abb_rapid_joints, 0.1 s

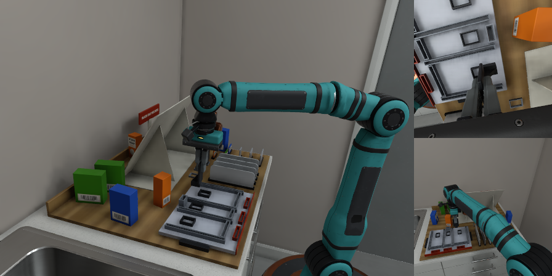R joints -7 -9 100 0 89 114, 562 64 134, 0 -1 -100, 96 -29 0, 5. Base. Camera 560 901 554, -1 -93 -36, -100 -1 6
MoveAbsJ [-7.5,-8.8,99.9,-0.5,88.8,114.1], vmax, fine, tool0;
g_MoveTo 5.0;
Set_base [0.0,0.0,0.0];

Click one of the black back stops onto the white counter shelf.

MoveAbsJ [-14.4,-7.2,98.5,0.1,88.5,121.0], vmax, fine, tool0;
g_MoveTo 0.2;
Set_base [-0.2,-0.1,0.0];
